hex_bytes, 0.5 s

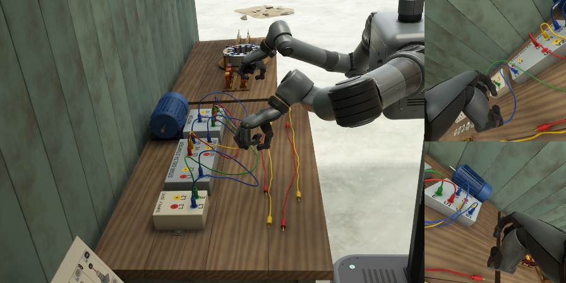R 93 655 1726, -2 99 14, -93 -7 36, 10, tips 17 28 107, 26 65 109, 6 44 75, -13 40 67. L 51 658 1167, -14 96 -24, 98 17 12, 10, tips 17 -28 107, 26 -65 109, 6 -44 74, -13 -40 66. Base. Camera 814, -5 47 88, 100 10 0

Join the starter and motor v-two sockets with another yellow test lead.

7856E78437D07227F5E5080080080080080080080080080080080080077790684483D75A85BE4F800800800800800800800800800800800800800800800
